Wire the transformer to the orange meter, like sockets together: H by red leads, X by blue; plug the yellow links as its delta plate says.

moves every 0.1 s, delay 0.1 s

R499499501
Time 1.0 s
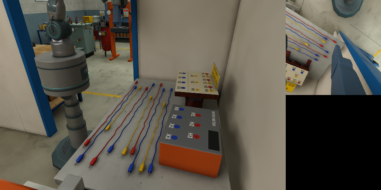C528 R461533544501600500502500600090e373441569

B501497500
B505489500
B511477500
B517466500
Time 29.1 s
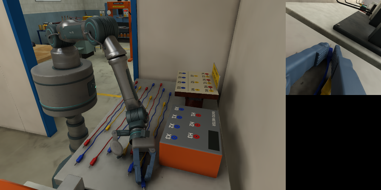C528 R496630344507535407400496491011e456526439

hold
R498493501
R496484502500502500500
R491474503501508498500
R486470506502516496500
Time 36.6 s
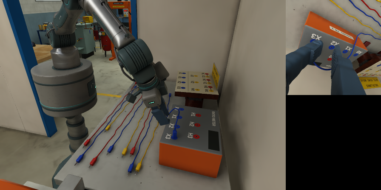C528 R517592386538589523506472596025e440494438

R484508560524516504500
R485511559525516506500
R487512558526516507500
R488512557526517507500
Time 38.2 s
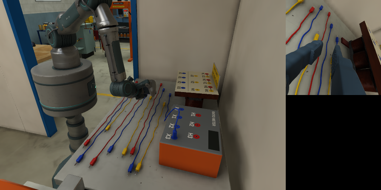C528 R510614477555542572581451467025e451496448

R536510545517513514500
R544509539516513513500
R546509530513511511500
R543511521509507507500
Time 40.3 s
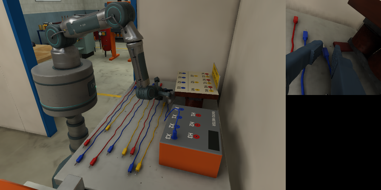C528 R542625498563534570577486438025e472514467

R504505508503494501500
R503506507503494501500
R502506506502496500500
R501507505502497500500
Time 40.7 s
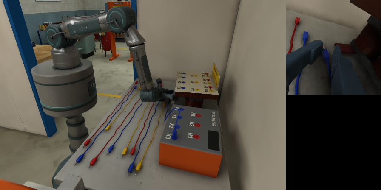C528 R543627501557532576582490444025e474519467

R500505504
R500503503
hold
R500502503
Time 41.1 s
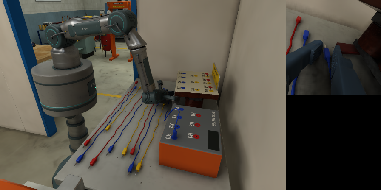C528 R544629502554532578583491446025e475522467

hold
hold
hold
R500501502502500499475
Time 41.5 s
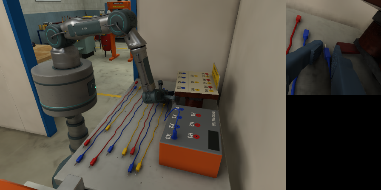C528 R544630502554533577583491446025e475521468

hold
hold
hold
hold
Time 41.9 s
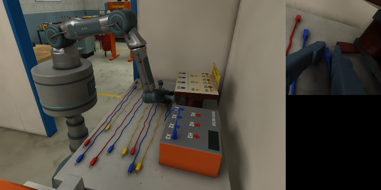C528 R544630502554533577583491445013e475521468

hold
hold
hold
R499499501500500500500
hold
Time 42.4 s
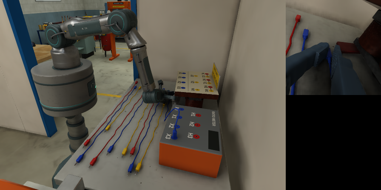C528 R544630502554533577583491445012e475521468

hold
hold
R499499501500500500517
R499499501501500499500
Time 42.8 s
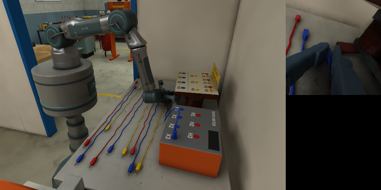C528 R544630502554533577583491445012e475521468

R499499502502500498500
hold
R499500502502500499500
hold
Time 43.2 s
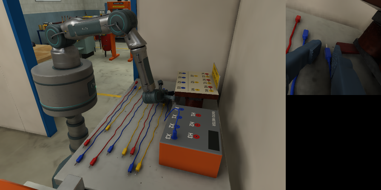C528 R544630502555532577583491445029e475521468

R498499501
R497495500
R496490498
R496488496
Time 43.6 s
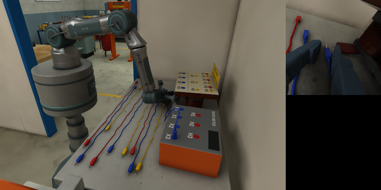C528 R544629502554532578583491445029e475521467

R497490497
hold
R499497501
R499498501
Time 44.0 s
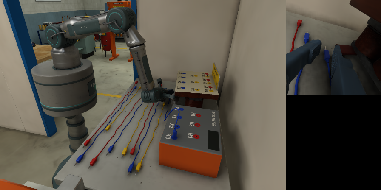C528 R543626500555531578583491445029e474519466

hold
R499498501500500500495
R500500502
R501503503
R502505504
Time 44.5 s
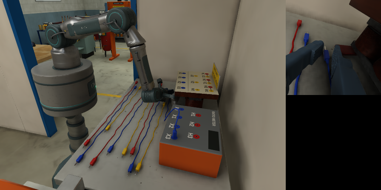C528 R543626501555531578583491445024e474519466

R501504504
R501504503499500500500
R500504503
R500503503
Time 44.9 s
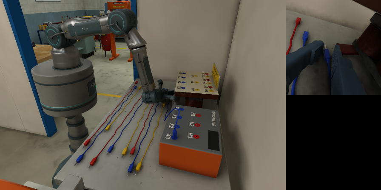C528 R544628502555531578583491445024e474521467

R500502502
hold
hold
hold
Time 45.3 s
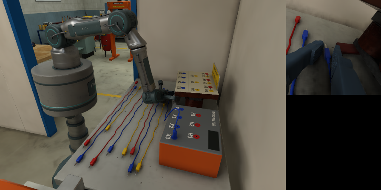C528 R544629502555532577583491445024e475522468

R499500502501499499476
hold
hold
hold
hold
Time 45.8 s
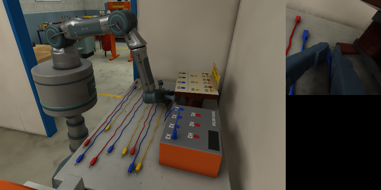C528 R544629502554532578583491445012e475522468

R499499501501500499500
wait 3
R499500501501500500516
hold
hold
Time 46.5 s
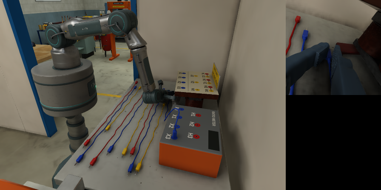C528 R544629502555532577583491445011e475522468

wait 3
R499499501
hold
R498495500
R497490498
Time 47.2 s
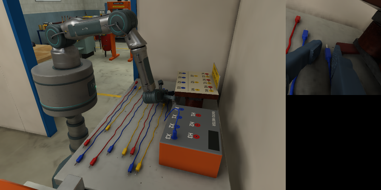C528 R544629502555532577583491445028e475522468

R496488497
R496489497
R497492498
hold
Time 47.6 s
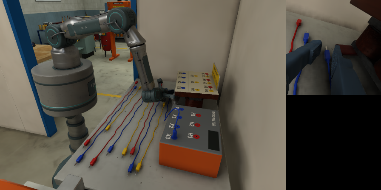C528 R543626501555531578583491445028e474519467

hold
hold
hold
R500501503500500499495
R501504504
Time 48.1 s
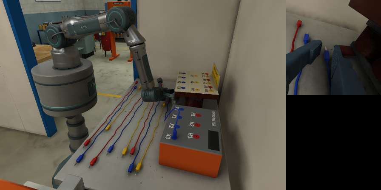C528 R543625500555531578583491445028e473518467

R501506504
R501505503499500500500
R501505503
R501505503
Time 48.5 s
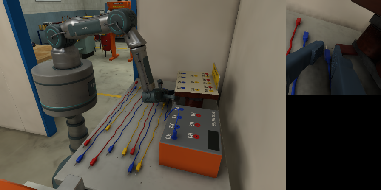C528 R544628502555531578583490445023e474520467

R500504503
R500502502
hold
hold
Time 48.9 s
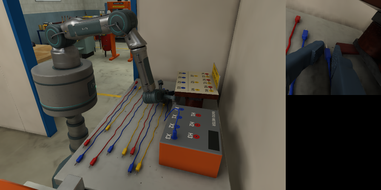C528 R545629502555532577583490445023e475522468

R499500502
hold
hold
R499500502501499499477
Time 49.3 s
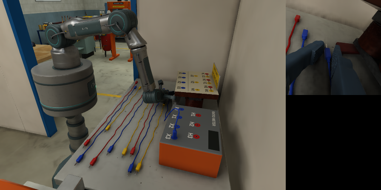C528 R545630502555533577583490445023e475521468

hold
hold
R499499502502500499500
hold
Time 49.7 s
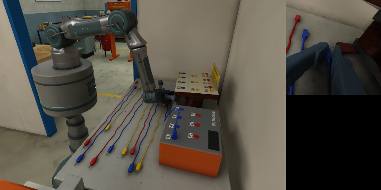C528 R545630502554533577583490445012e475521468

hold
hold
hold
R499499501500500500500
hold
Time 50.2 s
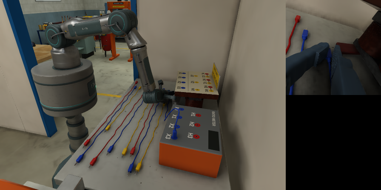C528 R545630502554533577583490445012e475521468

hold
hold
R499498501500500500514
R499499501501500499500
hold
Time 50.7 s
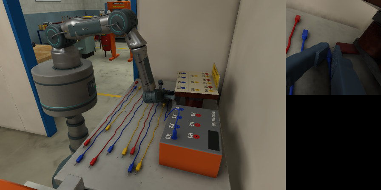C528 R545630502554533577583490445012e475521468

hold
hold
hold
R498498501
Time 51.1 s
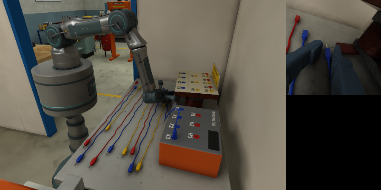C528 R545629502555532577583490445026e475521468

R497494499
R496489497
R496488496
R497490497
